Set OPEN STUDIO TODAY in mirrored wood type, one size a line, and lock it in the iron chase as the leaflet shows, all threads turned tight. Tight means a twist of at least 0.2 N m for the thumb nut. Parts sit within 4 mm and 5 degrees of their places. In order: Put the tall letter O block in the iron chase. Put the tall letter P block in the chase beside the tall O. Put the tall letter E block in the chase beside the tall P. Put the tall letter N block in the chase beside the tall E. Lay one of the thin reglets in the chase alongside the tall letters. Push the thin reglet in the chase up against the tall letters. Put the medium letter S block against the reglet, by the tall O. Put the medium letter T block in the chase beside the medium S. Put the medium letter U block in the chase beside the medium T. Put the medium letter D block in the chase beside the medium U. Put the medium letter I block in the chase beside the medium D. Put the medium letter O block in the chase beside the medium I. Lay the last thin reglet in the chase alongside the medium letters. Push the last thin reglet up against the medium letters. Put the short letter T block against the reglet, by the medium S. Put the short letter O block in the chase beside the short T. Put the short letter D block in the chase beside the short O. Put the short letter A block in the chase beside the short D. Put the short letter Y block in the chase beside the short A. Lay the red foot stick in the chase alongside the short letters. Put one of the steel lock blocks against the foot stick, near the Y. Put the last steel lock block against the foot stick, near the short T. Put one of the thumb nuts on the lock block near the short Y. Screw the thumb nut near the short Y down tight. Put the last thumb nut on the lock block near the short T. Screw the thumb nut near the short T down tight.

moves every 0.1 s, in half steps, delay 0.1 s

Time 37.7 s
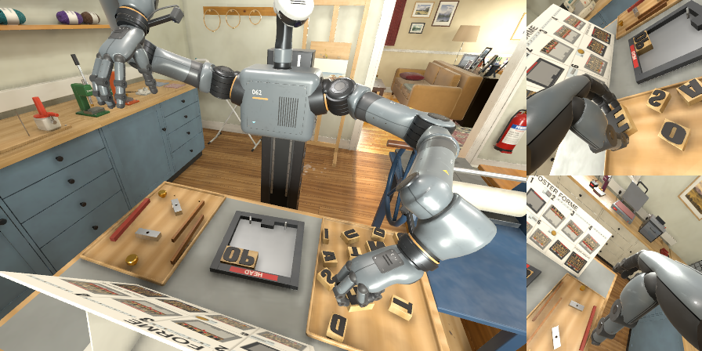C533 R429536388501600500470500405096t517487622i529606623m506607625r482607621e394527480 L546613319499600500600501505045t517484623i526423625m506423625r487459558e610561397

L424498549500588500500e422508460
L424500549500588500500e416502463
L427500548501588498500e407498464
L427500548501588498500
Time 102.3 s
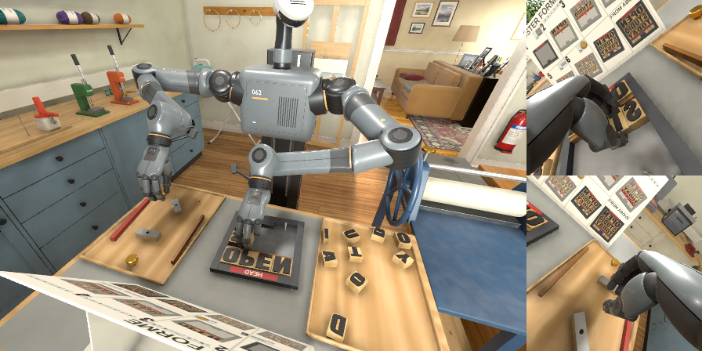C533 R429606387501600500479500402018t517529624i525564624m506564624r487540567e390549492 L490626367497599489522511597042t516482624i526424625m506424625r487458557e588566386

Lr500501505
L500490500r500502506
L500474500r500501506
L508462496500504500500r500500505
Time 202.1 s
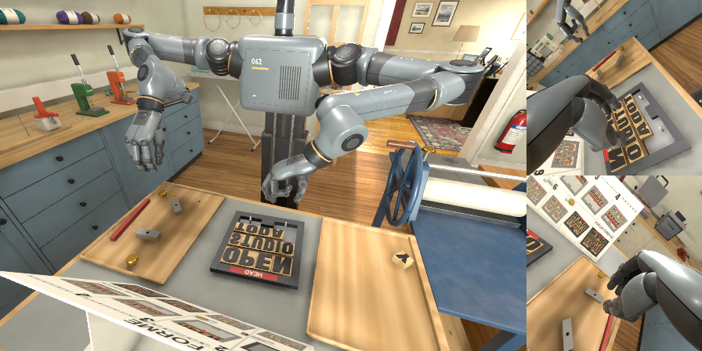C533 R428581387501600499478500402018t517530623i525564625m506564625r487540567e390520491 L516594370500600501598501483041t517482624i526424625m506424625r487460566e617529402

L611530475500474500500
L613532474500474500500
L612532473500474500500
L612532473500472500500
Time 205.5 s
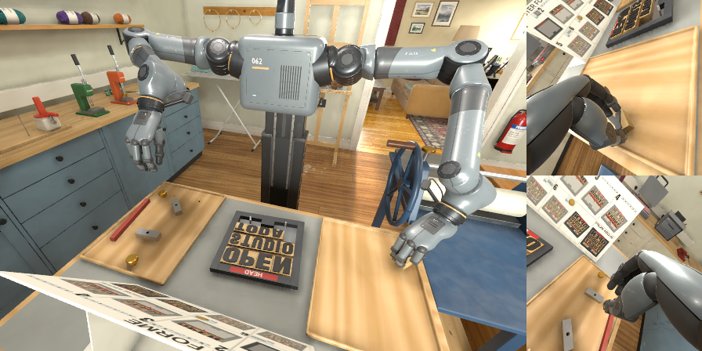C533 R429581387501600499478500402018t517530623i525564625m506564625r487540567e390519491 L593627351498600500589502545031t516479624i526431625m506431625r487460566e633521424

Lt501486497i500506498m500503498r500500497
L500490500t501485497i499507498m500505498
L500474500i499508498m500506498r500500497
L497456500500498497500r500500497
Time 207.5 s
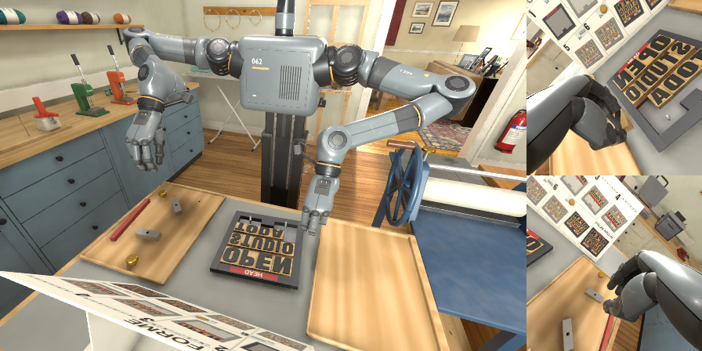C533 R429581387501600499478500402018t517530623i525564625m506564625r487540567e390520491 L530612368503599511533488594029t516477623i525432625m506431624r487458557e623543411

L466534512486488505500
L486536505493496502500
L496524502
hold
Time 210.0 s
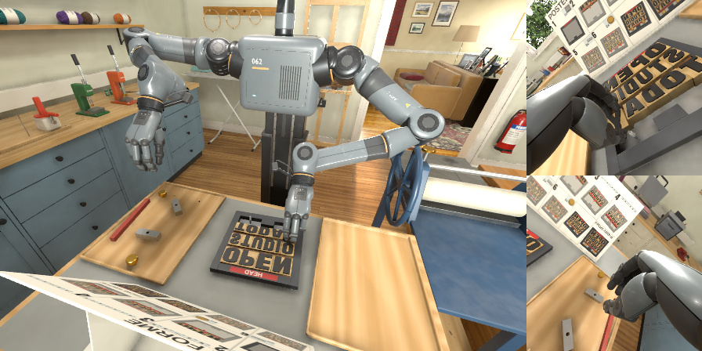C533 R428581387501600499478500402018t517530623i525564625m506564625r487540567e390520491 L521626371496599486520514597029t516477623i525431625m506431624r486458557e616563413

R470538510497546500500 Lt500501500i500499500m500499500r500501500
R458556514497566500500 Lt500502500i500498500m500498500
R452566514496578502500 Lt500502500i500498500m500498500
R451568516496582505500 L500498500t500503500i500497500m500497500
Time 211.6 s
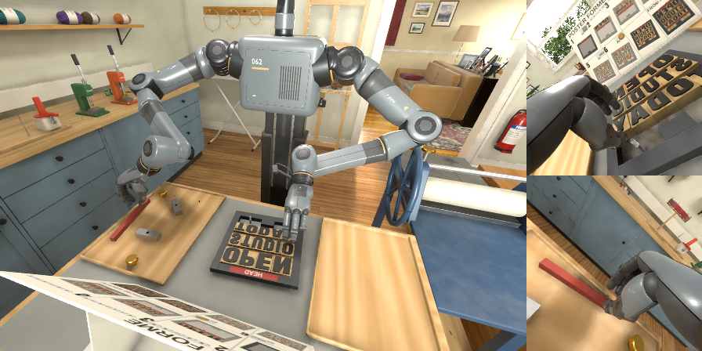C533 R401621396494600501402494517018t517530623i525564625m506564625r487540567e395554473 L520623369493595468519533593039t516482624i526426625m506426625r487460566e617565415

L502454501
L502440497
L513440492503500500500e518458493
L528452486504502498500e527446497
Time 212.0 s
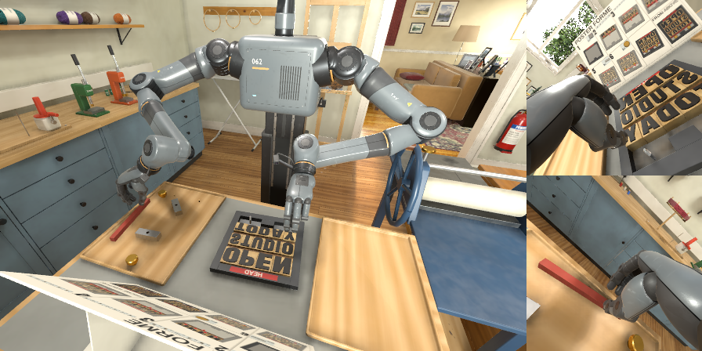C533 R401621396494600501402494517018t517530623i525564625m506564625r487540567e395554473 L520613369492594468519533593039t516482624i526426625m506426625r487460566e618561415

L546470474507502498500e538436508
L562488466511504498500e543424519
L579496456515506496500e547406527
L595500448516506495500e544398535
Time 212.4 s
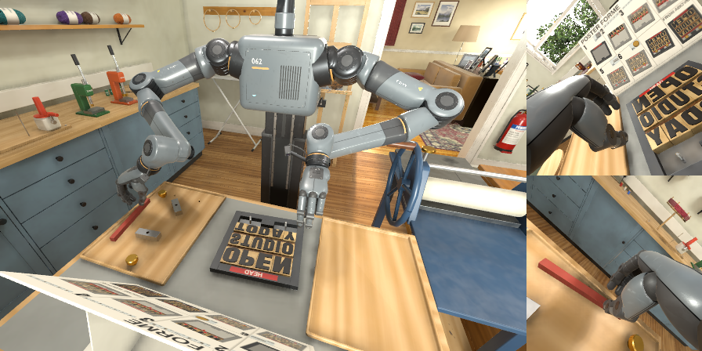C533 R401621396494600500402494517018t517530623i525564625m506564625r487540567e396554473 L530607364493596473521527594039t516482624i526426625m506426625r487460566e626547416

L599498446518506496500e532398534
R500500500 L599498446518506496500
L600498445518506496500
L597498445516504495500
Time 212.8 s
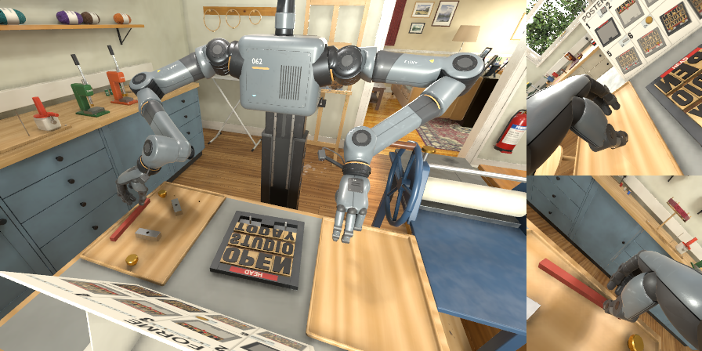C533 R401621396494600500402494517018t517530623i525564625m506564625r487540567e396554473 L551607354495599487526514595039t516482624i526426625m506425625r487460566e633526423

L587496452514504495500
L574498460512504497500
L554500470510502497500
L537500480507502498500
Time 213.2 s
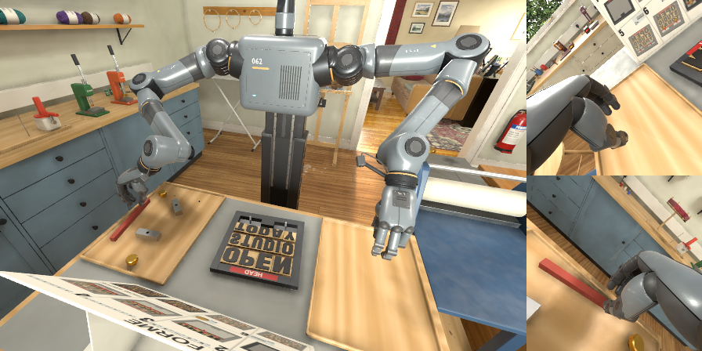C533 R401621396494600500402494517018t517530623i525564625m506564625r487540567e396554473 L569607344498600498530503595039t516482624i526426625m506426625r487460566e633517426

L517500490
L504500498
hold
hold
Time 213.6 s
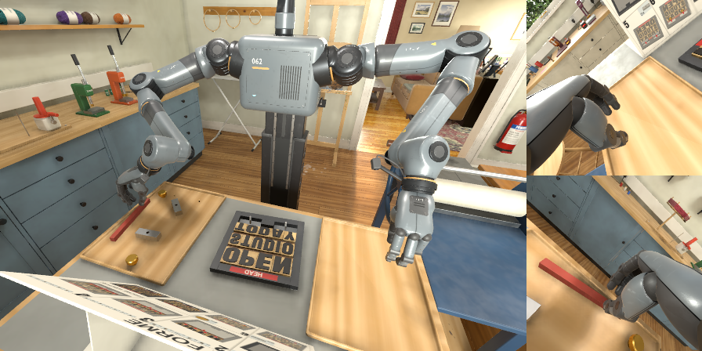C533 R401621396494600501402494517018t517530623i525564625m506564625r487540567e396554473 L574607341498600501531500595039t516482624i526426625m506425625r487460566e633516426

R500512500
R500524500
R500532500
R499528502 L500500500
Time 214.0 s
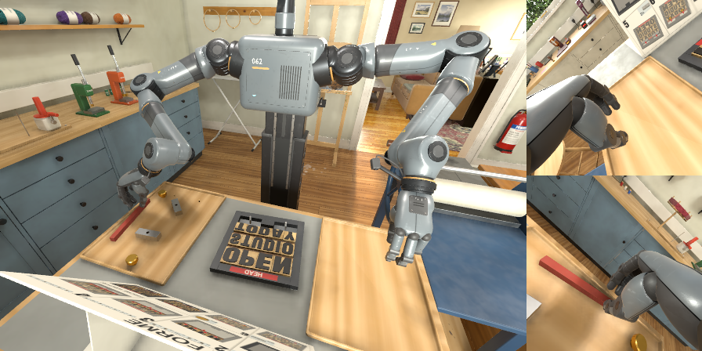C533 R401624396494600501402494517018t517530623i525564625m506564625r487540567e396555473 L574607341499600501531500595039t516482624i526426625m506425625r487460566e633516426

R500518500
hold
R502502501
hold
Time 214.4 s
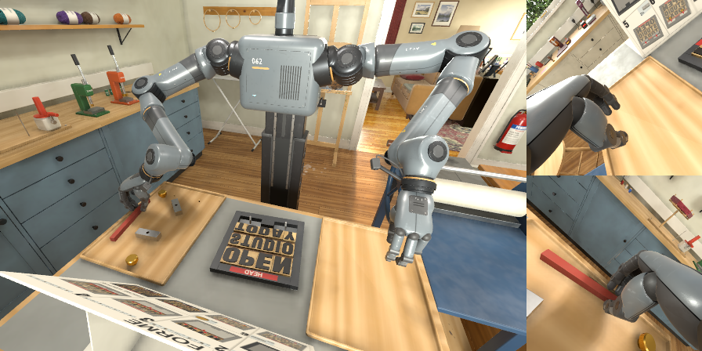C533 R401628396493600500402493517018t517530623i525564625m506564625r487540567e397557473 L574607341499600501531500595039t516482624i526426625m506426625r487460566e633516426

Rt500502500i500498500m500497500
Rt500504500i500495500m500495500
Rm500495500
Rt500504500i500495500m500494500
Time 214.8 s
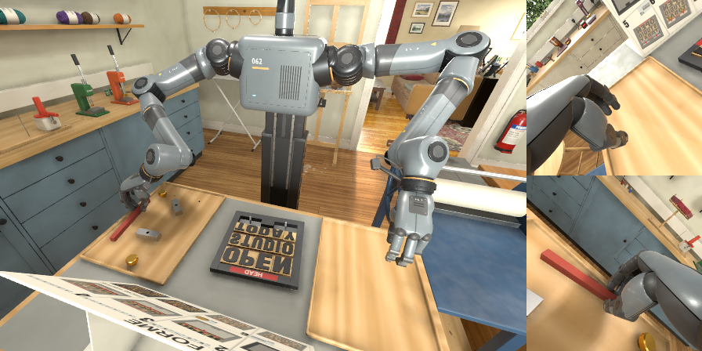C533 R401628396493600500402493517014t517532623i525563625m506562625r487540567e397557473 L574607341499600501531500595039t516482624i526426625m506426625r487460566e633516426

Rt500499500i500499500m500499500
Rt501506498i500497499m500496498r500500499
Rt501514495i500494497m500494496r500500497
Rt502518494i499492497m500492496
R500498500r500500497
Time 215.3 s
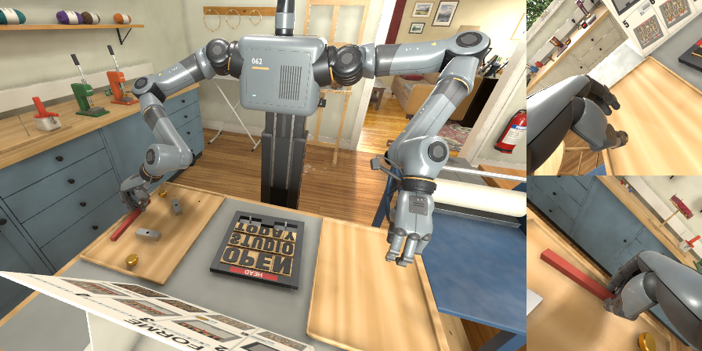C533 R401628396494600500402494517009t517533623i525559624m506559625r487540566e397557473 L574607341499600501531500595039t516482624i526426625m506426625r487460566e633516426

R500482500m500492496r500500497
R500464500i499492497r500500497
R506446499500496500500r500500497
R515440496500492500500i500496498m500497499r500500497
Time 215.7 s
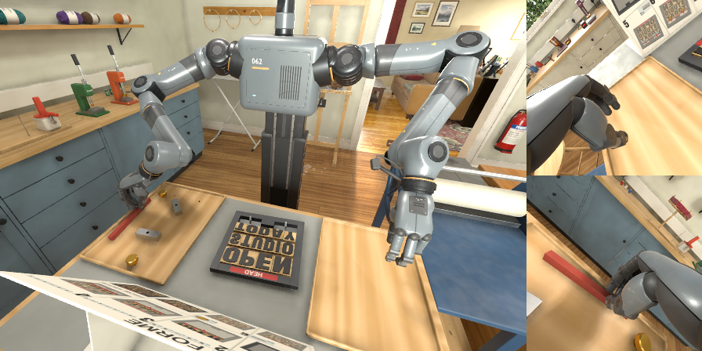C533 R401624396494600501402494517000t518543620i524555623m506554622r487541562e396556473 L574607341499600501531500595039t516482624i526426625m506426625r487460566e633516426

R536454494500484500500i500495499m500498500e494480495
R557474490500474500500t499494504i500501502m500501504r500500507
R583490484500462500500t499495504i500500502m500501503
R607498479500452500500t499497503i500498501m500499502r500500506
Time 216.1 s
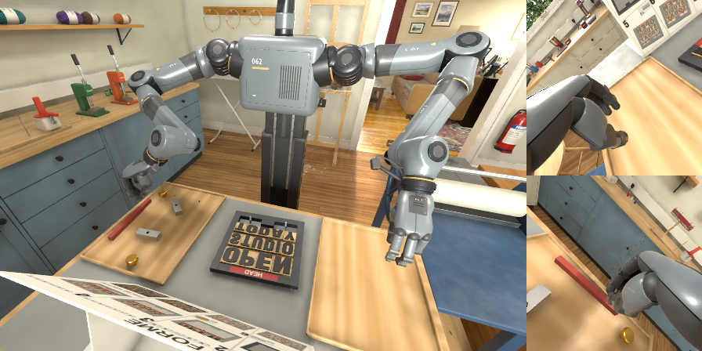C533 R408615395493600499400493505000t518543621i524555624m506552623r487540561e395552473 L574607341499600501531500595039t516482624i526426625m506425625r487460566e633516426

R617500479500446500500t500501500i500497500m500499500e516514465
R584500487500462500500t501507497i500496498m500496498r500500499
R534500495500484500500t502514495i499493497m500493497r500500497
Rt502518493i499491496m500491496
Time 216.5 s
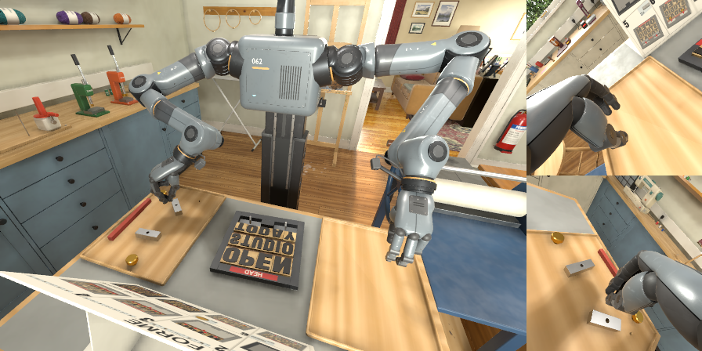C533 R430614391493600497405492471000t517541623i524553624m506552624r487540567e398555467 L575607341499600501531500595039t516482624i526426625m506426625r487460566e633516426

Rt501509497i500495498m500496498r500500497
Rt501504499i500497499m500499499
R489500502500506500500t500499499i500501500m500503500r500500499
R474502505500514500500t500491501i501508501m500510501r500500502
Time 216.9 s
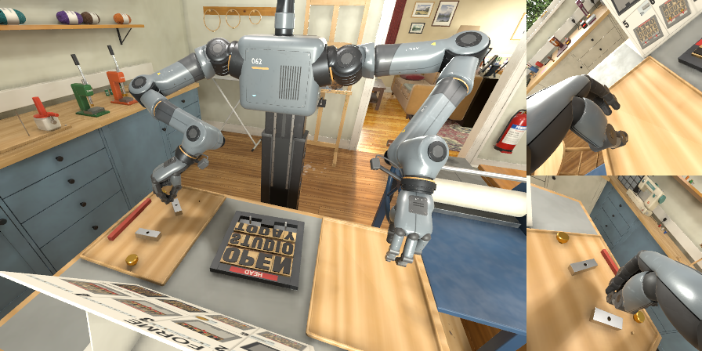C533 R430614391493600497405493470000t517543623i524553624m506550624r487540563e398555467 L574607341499600501531500595039t516482624i526426625m506426625r487460566e633516426

R446506510500528500500t500486501i501512501m500513501r500500504
R423510513500542500500t500487501m500512501
R412510515500548500500t500493500e494494515
R412510515500546500500i500501499e493492512
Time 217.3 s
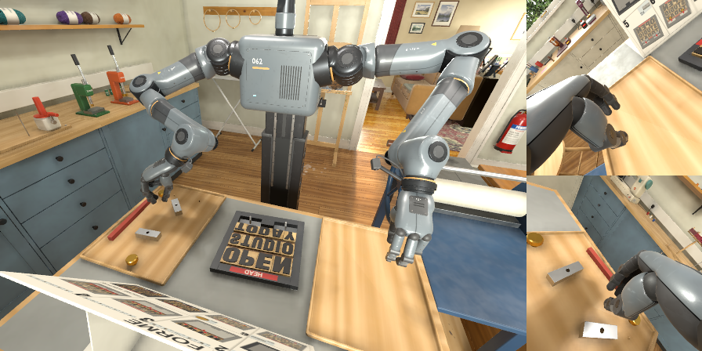C533 R420616393493600499401493489016t517531623i525564625m506563624r487540566e397555470 L574607341499600501531500595039t516482624i526426625m506426625r487460566e633516426

R425512512500538500500e496496509
R443516510500530500500
R462518507500520500500
R480522503500510500500
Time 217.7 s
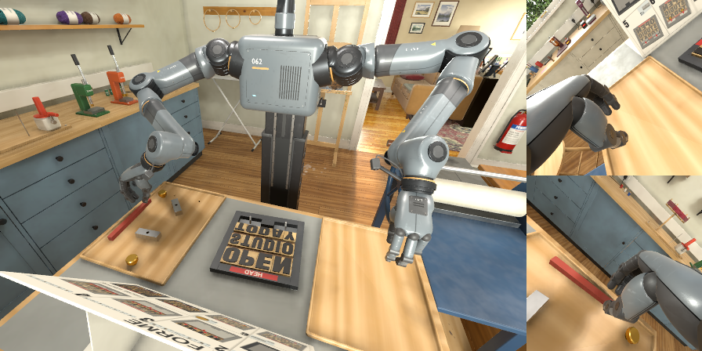C533 R404618395494600500402494518020t517529623i525565624m506565625r487540567e396554472 L574607341499600501531500595039t516482624i526426625m506426625r487460566e633516426

R492516501
hold
hold
hold
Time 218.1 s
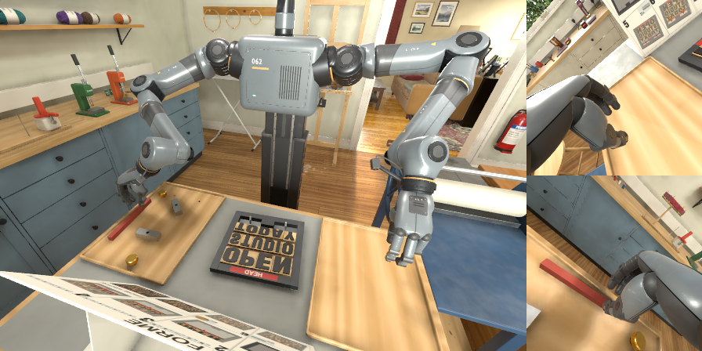C533 R401622395494600501403494523020t517529623i525565624m506565625r487540567e396555472 L574607341499600501531500595039t516482624i526426625m506426625r487460566e633516426

R500504503500502500500
R500510503
R500518503
R500522500
R500524500
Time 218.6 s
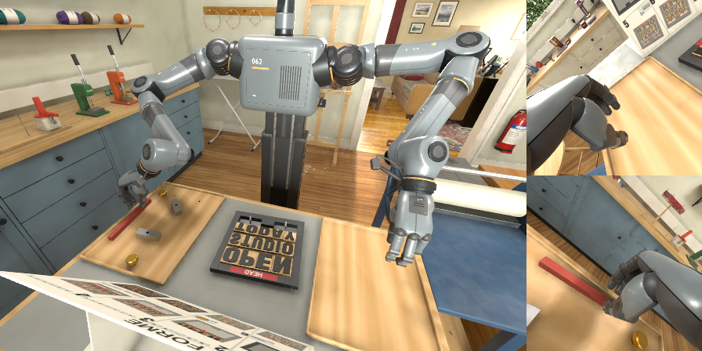C533 R401624396494600501403494524020t517529623i525565624m506565625r487540567e397556472 L574607341499600501531500595039t516482624i526426625m506425625r487460566e633516426

R499522502
hold
R502504501
hold
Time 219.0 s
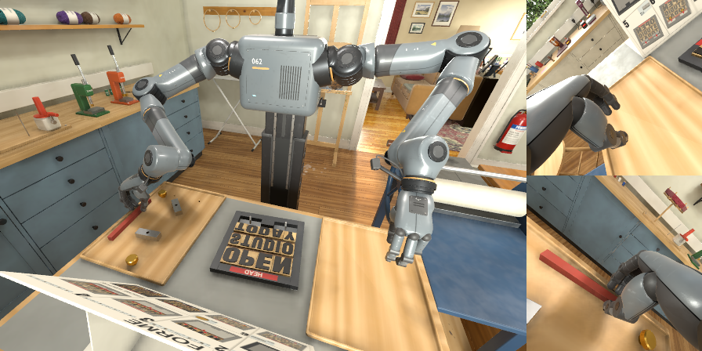C533 R401628396494600501403494524020t517529623i525565624m506565624r487540567e398558472 L574607341499600501531500595039t516482624i526426625m506425625r487460566e633516426

hold
Rt500502500i500499500m500497500
Rt500504500i500497500m500495500
hold
Rt500504500i500497500m500495500
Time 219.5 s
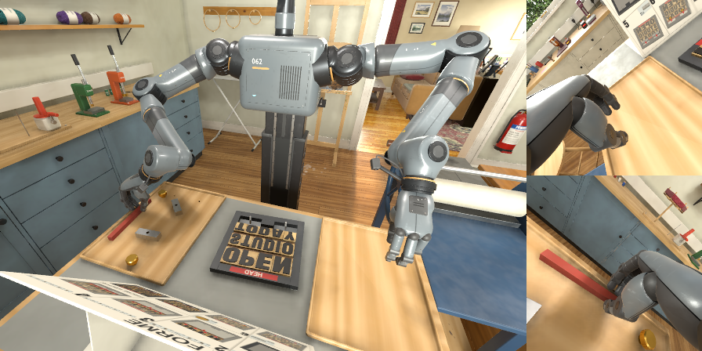C533 R401628396494600501403494524015t517531623i525564624m506562625r487540567e398558472 L574607341499600501531500595039t516482624i526426625m506426625r487460566e633516426

Rt500503500i500496500m500495500
Rt500498500i500496500m500500499
Rt500498500i500495500m500501499
Ri500495500
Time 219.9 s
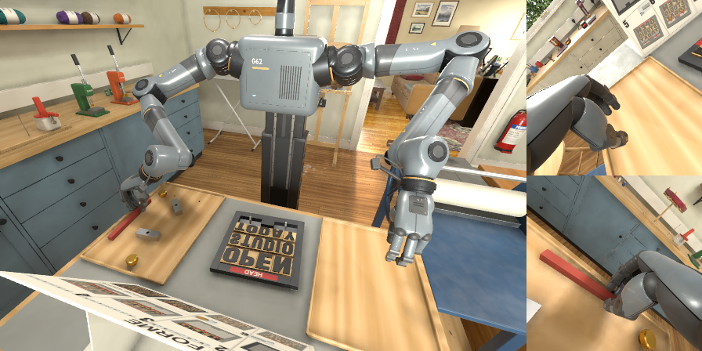C533 R401628396494600501403494524012t517531624i525560625m506560624r487540567e398558472 L574607341499600501531500595039t516482624i526426625m506426625r487460566e633516426

Rt500501500i500500499
Rt501509498i500498499m500497499r500500499
Rt502516496i500495498m500494498r500500497
Rt502518494i499492497m500492497
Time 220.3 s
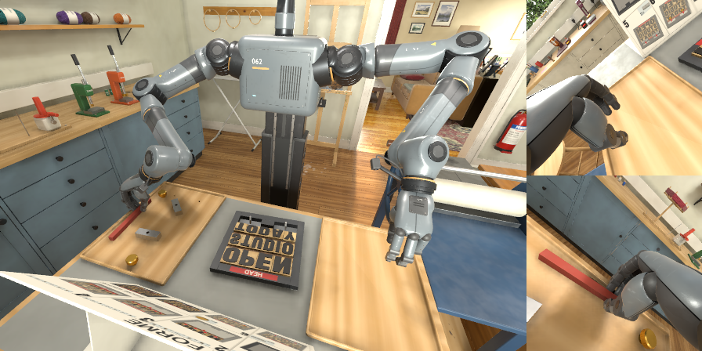C533 R401628396494600501403494524011t517533623i525560624m506560624r487540566e398558472 L574607341499600501531500595039t516482624i526426625m506426625r487460566e633516426

R498496499i499491497r500500497
R498482499i499490497m500491497r500500497
R500464500r500500497
R507446500500496500500r500500497
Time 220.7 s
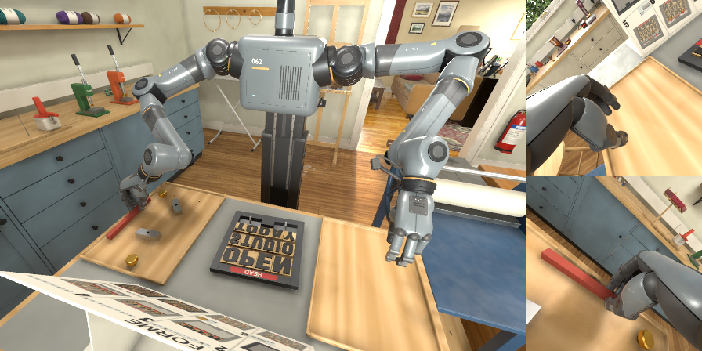C533 R401626396494600501403494524009t517534623i525559625m506559624r487540562e397558472 L574607341499600501531500595039t516482624i526426625m506426625r487460566e633516426

R517438497500492500500r500500497e490474500
R538454493500484500500e495482494
R557476490500472500500r500501498e500494490
R583492484500458500500e505502484
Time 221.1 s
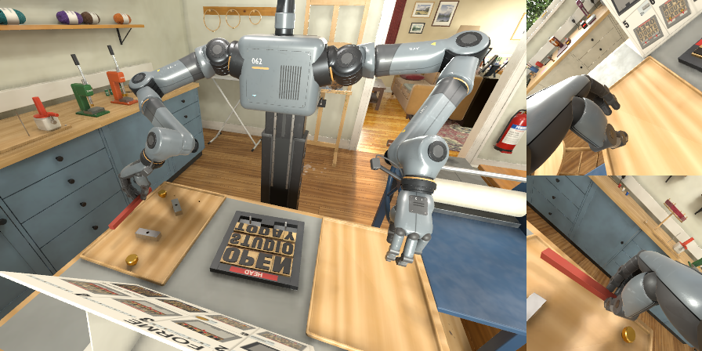C533 R407615395494600500401494515009t517533623i525559625m506559624r487540559e396553472 L574607341499600501531500595039t516482624i526426625m506426625r487460566e633516426

R604496480500450500500
R617500479500446500500r500501499
R620500479500442500500
R620500479500442500500e520512460
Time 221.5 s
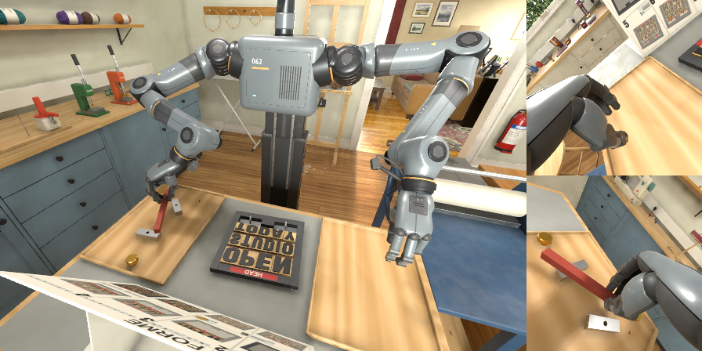C533 R430614391493600498403493477009t517533623i525559625m506559624r487542557e398556467 L574607341499600501531500595039t516482624i526426625m506426625r487460566e633516426

R620500479498442499500e522508457
R620500479500442497500e523506455
R620500479501442498500
R618500478500442500500
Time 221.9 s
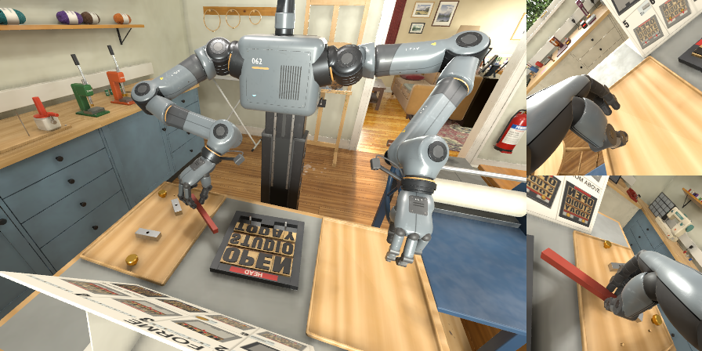C533 R452614387494600496419493442009t517534623i525559625m506559624r487542557e403558458 L574607341499600501531500595039t516482624i526426625m506426625r487460566e633516426

R618500478500442497500e533506452
R618500478500444497500e534500450
R613500479500446497500e536498452
R596504481498452499500e534498460
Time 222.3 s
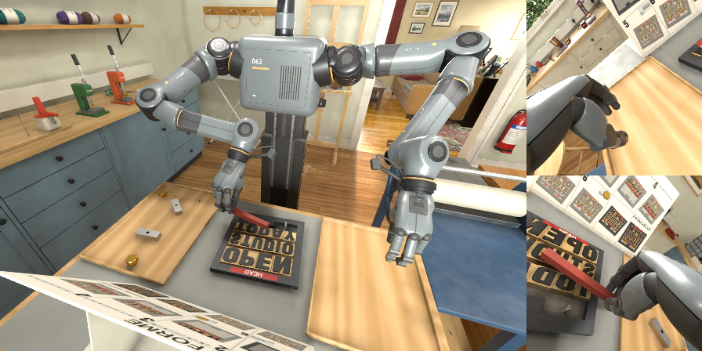C533 R481614382497600494455493411009t517534623i525559625m506559624r487542557e410560447 L574607341499600501531500595039t516482624i526426625m506426625r487460566e633516426

R574510487500462500500e526502472
R546522492501478498500e519506484
R524530495500490497500
R507520498500496497500
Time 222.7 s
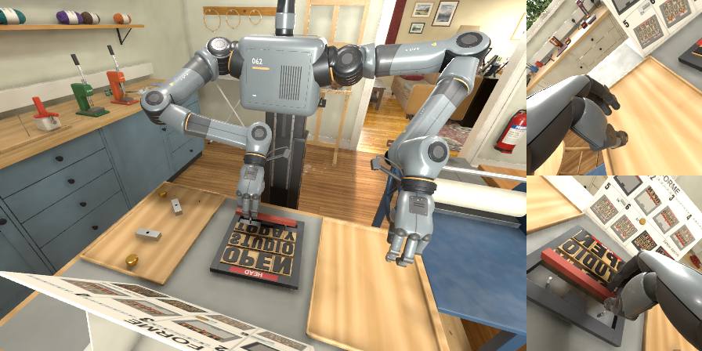C533 R496618380498600493477493403009t517534623i525559625m506559624r487542557e417560440 L574607341499600501531500595039t516482624i526426625m506426625r487460566e633516426

hold
hold
hold
R502504501501498506500
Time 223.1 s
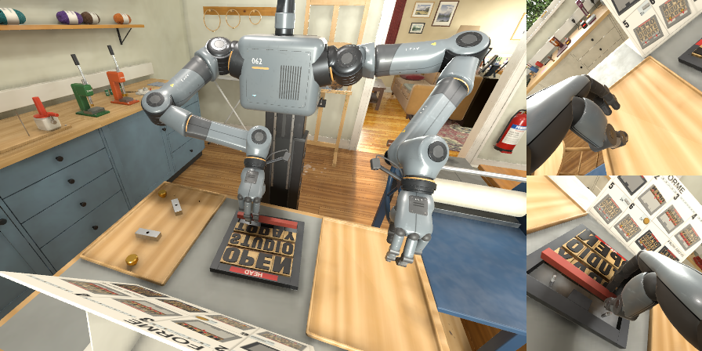C533 R496620380499600493478493403009t517534623i525559625m506559624r487542557e417561441 L574607341499600501531500595039t516482624i526426625m506426625r487460566e633516426

R502510501499498512500
R502510501496498512500
R503508502494498508500
R502508504492498504500
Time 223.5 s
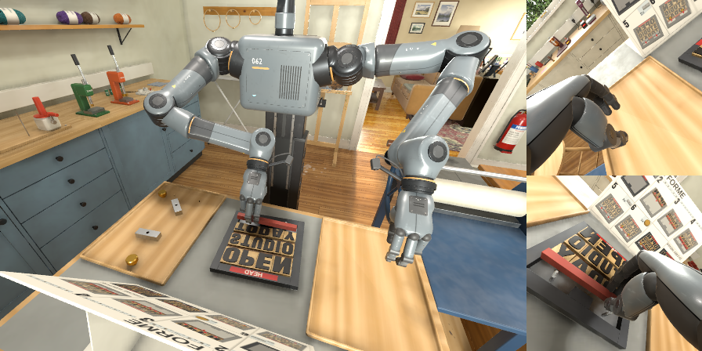C533 R496621380492599492480490402009t517534623i525559625m506559624r487542557e419562439 L574607341499600501531500595039t516482624i526426625m506426625r487460566e633516426

R501508506490498503500
R500508503488500503500
R500506503488500503500
R502506504489498502500
